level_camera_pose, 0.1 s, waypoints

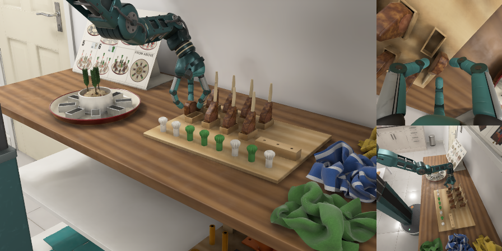R 3 502 1336, 1 100 1, -85 0 53, 49, tips 0 -32 152, 29 17 152, -28 16 152. Base. Camera 1415, 0 40 92, 100 1 0
R501626584501600501415500553049t500500500i500500500m500500500 B500500500

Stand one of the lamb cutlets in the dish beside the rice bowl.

R501628584501600501415500553049
